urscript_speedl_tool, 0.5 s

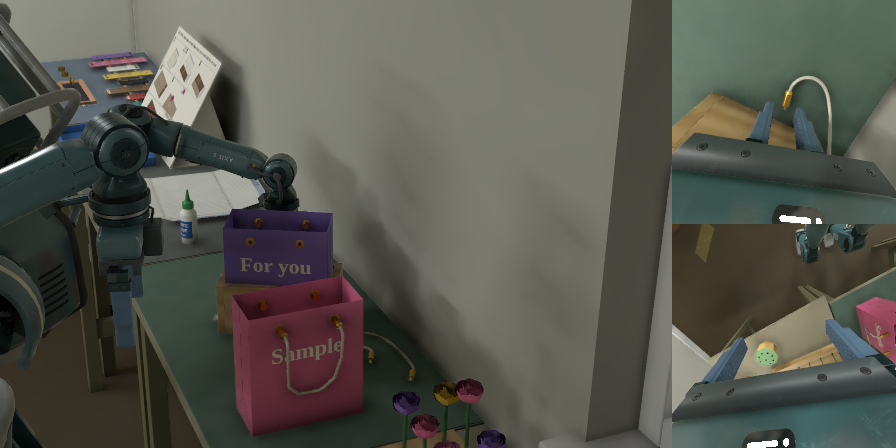R -246 625 1162, 0 100 0, -9 0 100, 110. L -104 978 1970, 3 99 -13, 98 0 21, 29. Base. Camera 1884, 0 40 91, 100 0 0

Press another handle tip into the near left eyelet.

speedl(in_tool([0.000, 0.000, 0.000, 0.00, 0.00, 0.00]), a=5) # right
rq_move(0) # right
speedl(in_tool([0.019, 0.007, 0.052, 0.00, 0.00, 0.00]), a=5) # left
rq_move(204) # left
set_base([0.000, 0.000, 0.000])
